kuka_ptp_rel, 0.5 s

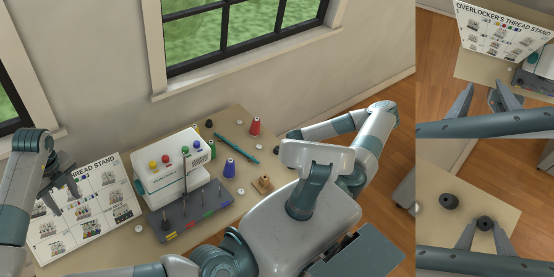R joints 87 76 -122 129 -128 76 -46, 411 -484 19, 11 -29 -95, -94 -35 0, 40. L joints 130 71 -106 105 -72 108 -120, 483 479 403, 0 0 -100, 41 -91 0, 58. Torso joints 672. Base. Camera -146 424 1204, 56 -40 -72, -56 -83 3

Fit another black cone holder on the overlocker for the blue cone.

R: PTP_REL {A1 5.06, A2 -1.34, A3 4.42, A4 5.27, A5 6.84, A6 7.53, A7 -0.37}
R: GRIP(30.9)
